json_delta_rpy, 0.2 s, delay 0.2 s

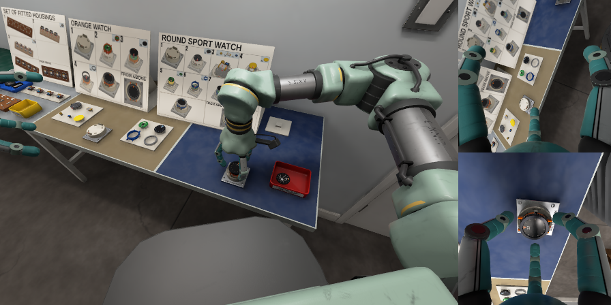R 426 -87 53, 0 0 -100, -58 81 0, 65, tips 0 -44 151, 34 19 151, -34 20 151. L 459 336 255, 35 -72 -59, -94 -28 -21, 142, tips 0 82 147, 71 -41 147, -71 -41 147. Base. Camera 102 -11 497, 64 -10 -76, -16 -99 0

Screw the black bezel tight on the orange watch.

{"right": {"position": {"x": -0.5, "y": 0.4, "z": 4.6}, "grip": 1.00}}
